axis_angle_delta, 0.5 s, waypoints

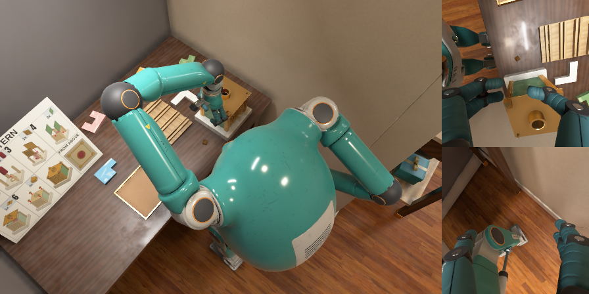R 36 -259 577, 40 -1 -91, -54 -81 -23, 126, tips 0 -75 146, 12 74 147, -12 74 147. L 310 -44 1000, 0 3 -100, 100 -9 0, 34, tips 0 26 129, 12 -25 131, -12 -25 130. Base. Camera -144 363 2012, 30 -31 -90, -68 -74 3

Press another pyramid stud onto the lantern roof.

right position: 0.0 0.0 0.0; thumb: 0.0 0.0 0.0; index: 0.0 0.0 0.0; middle: 0.0 0.0 0.0
left position: 0.7 2.1 -14.8; rotation: -0.03 -0.01 1.00 36.2; gripper: 3.4; thumb: 0.0 0.0 0.0; index: 0.0 0.0 0.0; middle: 0.0 0.0 0.0
